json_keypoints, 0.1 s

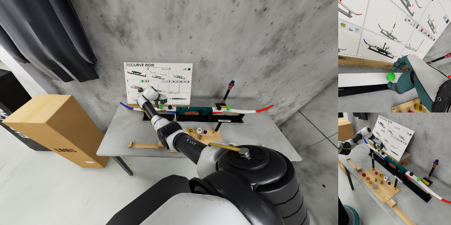R 630 -354 149, 1 -2 -100, 43 -90 2, 37, tips 15 21 124, 24 73 126, 6 73 125, -10 40 66, -22 39 60. Base. Head -34 47. Camera 59 -49 756, 56 -38 -73, -57 -82 0
{"arm": {"points": [628.8, -352.2, 268.6, 617.4, -328.3, 148.1, 642.0, -380.0, 149.1], "thumb": [15.1, 20.7, 124.3], "index": [24.0, 73.0, 125.5], "middle": [6.2, 72.9, 125.0], "ring": [-9.6, 40.1, 66.3], "little": [-21.5, 39.2, 59.7]}, "base": [0.0, 0.0, 0.000], "head": [-0.601, 0.820]}

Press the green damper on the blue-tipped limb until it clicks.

{"arm": {"points": [628.2, -352.1, 257.5, 616.9, -327.9, 137.0, 641.7, -380.2, 138.0], "thumb": [15.1, 20.6, 124.3], "index": [23.9, 73.1, 125.5], "middle": [6.1, 72.8, 125.0], "ring": [-9.6, 40.8, 65.9], "little": [-21.3, 39.2, 60.2]}, "base": [-0.1, 0.0, 0.000]}
